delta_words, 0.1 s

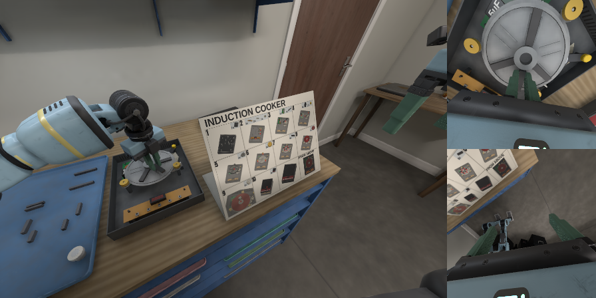R 380 152 250, 0 100 0, 99 0 13, 110. L -233 370 350, 1 100 0, 55 -1 84, 13. Base. Camera 1306, 0 65 76, 100 0 0

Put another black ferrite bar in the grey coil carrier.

R right 0 L left 1 down 6 close 13 B500500500
